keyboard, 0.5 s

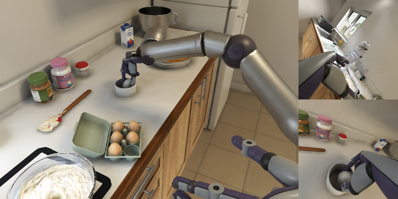R -91 530 884, -16 98 -10, -51 0 86, 13, tips 17 27 137, 25 76 139, 5 36 98, -11 31 88. L 89 265 218, -64 21 73, 75 -1 66, 106, tips 17 12 136, 28 -115 137, 6 -116 138, -18 -116 134. Camera 1492, 0 58 82, 100 1 0

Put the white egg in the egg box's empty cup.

R> r17 x13 thumb 1 14 -4 index -2 -14 -5 middle 0 -3 -8 ring 0 -2 -8
